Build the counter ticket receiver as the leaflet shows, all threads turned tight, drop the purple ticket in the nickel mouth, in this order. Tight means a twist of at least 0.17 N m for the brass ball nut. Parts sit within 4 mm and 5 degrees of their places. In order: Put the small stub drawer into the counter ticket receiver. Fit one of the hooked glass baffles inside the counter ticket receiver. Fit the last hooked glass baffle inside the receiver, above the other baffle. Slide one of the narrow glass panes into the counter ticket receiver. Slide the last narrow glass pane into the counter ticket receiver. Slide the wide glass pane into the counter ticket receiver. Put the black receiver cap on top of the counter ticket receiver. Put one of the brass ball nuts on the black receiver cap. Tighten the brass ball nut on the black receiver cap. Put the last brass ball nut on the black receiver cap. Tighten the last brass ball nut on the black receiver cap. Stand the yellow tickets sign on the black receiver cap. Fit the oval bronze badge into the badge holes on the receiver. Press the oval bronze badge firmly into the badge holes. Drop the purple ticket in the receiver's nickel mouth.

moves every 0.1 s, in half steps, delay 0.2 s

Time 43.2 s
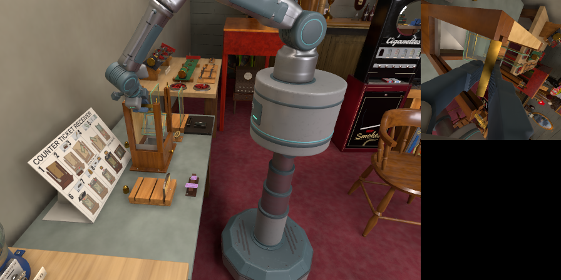C531 R438604495506568573506427568015e495488465

hold
hold
R502496500
R501482488
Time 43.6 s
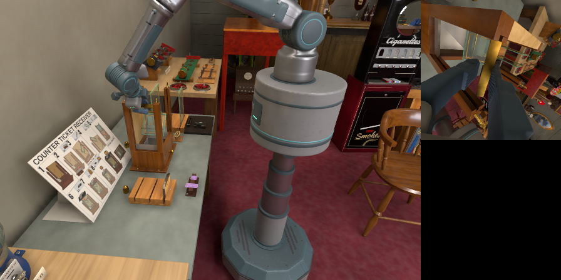C531 R438604495506568573506427568022e495489465

R500466474
R500454460500502502500
R500452458499508508500
R502454476494528521500
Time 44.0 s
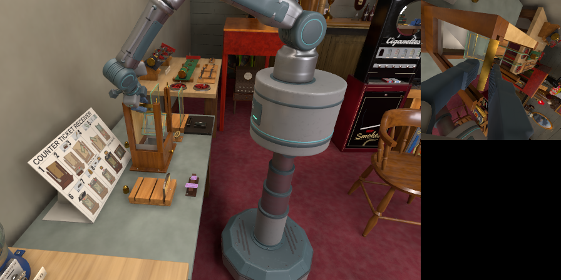C531 R437598490506568573507427568022e497486463

R506460503490548535500
R510464533490560545500
R513470550491568547500
R516478567493576549500
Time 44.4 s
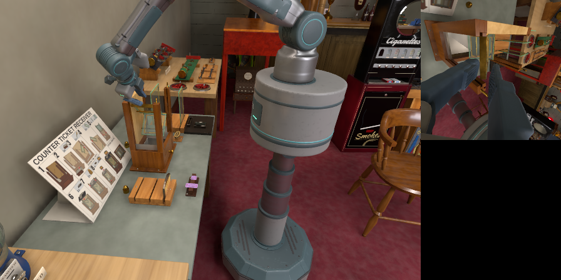C531 R438589490511575565550439562022e500478466

R518486581495582548500
R519492593499586547500
R519496597501586546500
R521500599502586546500
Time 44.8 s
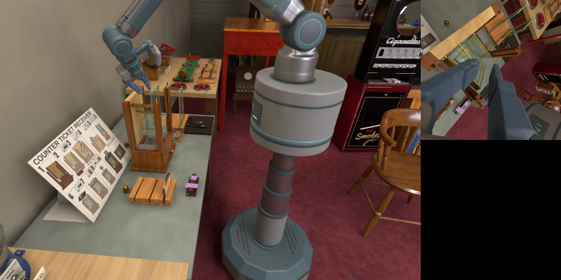C531 R441587505519582554590464524022e501471480

R523502599503588544500
R522504597504588542500
R521506596505588540500
R523512594504590537500
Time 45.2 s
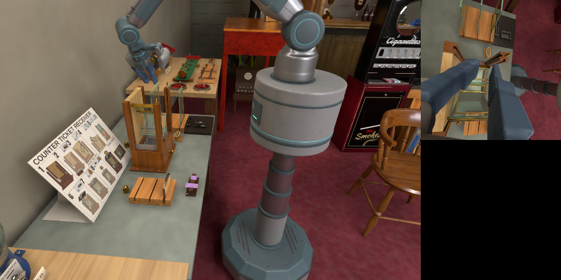C531 R445588527522588542592496460022e503468495

R525516594504592535500
R526522593506592534500
R526526591507592533500
R526528589507592531500
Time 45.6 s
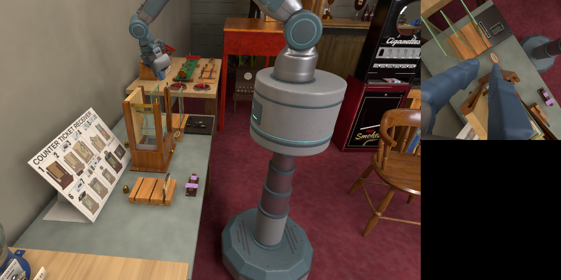C531 R451593550523593528535519408022e505469511

R526530587504592529500
R527532587503592528500
R527532587504594526500
R526530584504594524500
